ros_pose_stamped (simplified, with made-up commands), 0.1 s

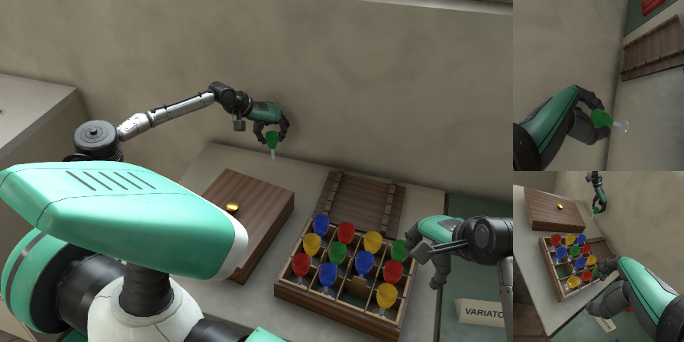R 433 -324 244, 0 0 -100, 73 68 0, 53, tips 15 13 124, 24 80 125, 7 81 125, -10 41 66, -21 39 59. L 761 175 118, 21 0 -98, -69 70 -15, 31, tips 16 -23 125, 24 -67 125, 7 -70 125, -10 -40 62, -21 -39 56. Base. Camera -97 -338 880, 62 41 -66, 53 -85 -4
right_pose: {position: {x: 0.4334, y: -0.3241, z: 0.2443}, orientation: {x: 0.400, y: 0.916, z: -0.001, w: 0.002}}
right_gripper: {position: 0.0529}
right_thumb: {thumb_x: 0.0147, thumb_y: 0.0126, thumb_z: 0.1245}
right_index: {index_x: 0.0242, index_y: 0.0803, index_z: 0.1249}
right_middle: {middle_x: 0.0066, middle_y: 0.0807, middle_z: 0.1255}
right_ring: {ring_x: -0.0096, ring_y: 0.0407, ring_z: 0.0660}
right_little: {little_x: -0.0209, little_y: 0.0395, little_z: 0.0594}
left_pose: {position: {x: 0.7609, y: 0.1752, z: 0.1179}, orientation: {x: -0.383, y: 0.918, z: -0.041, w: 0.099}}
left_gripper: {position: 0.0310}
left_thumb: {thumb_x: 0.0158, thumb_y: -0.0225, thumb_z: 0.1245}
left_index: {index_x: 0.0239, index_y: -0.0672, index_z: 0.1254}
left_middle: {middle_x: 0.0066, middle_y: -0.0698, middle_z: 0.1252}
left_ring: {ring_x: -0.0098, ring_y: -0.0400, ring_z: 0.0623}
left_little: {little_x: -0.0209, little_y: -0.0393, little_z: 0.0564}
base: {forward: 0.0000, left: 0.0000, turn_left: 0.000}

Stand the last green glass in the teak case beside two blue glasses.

right_pose: {position: {x: 0.4338, y: -0.3242, z: 0.2443}, orientation: {x: 0.400, y: 0.916, z: -0.001, w: 0.002}}
right_gripper: {position: 0.0527}
right_thumb: {thumb_x: 0.0148, thumb_y: 0.0127, thumb_z: 0.1245}
right_index: {index_x: 0.0242, index_y: 0.0805, index_z: 0.1249}
right_middle: {middle_x: 0.0066, middle_y: 0.0808, middle_z: 0.1255}
right_little: {little_x: -0.0207, little_y: 0.0395, little_z: 0.0596}
left_pose: {position: {x: 0.7612, y: 0.1752, z: 0.1181}, orientation: {x: -0.383, y: 0.918, z: -0.040, w: 0.098}}
left_gripper: {position: 0.0160}
left_thumb: {thumb_x: 0.0163, thumb_y: -0.0319, thumb_z: 0.1227}
left_index: {index_x: 0.0235, index_y: -0.0624, index_z: 0.1245}
left_middle: {middle_x: 0.0065, middle_y: -0.0649, middle_z: 0.1235}
left_ring: {ring_x: -0.0098, ring_y: -0.0400, ring_z: 0.0587}
left_little: {little_x: -0.0201, little_y: -0.0393, little_z: 0.0545}
base: {forward: 0.0000, left: 0.0001, turn_left: 0.000}
